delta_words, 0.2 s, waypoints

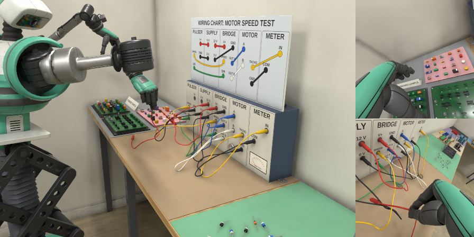R -103 332 1176, 14 98 12, 65 0 -76, 0, tips 14 43 125, 17 52 126, 6 45 63, -10 43 56, -22 42 51. L -321 157 1490, 0 100 0, -70 0 -71, 96, tips 15 12 123, 21 -106 124, 4 -106 125, -13 -107 122, -28 -104 102. Base. Camera 510, 0 31 95, 100 1 0

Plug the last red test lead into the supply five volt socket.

R left 13 up 12 near 15 tipaway 0t503520492i504480491m500500500r500500500l500500500 L right 0 tipaway 0 B500500500
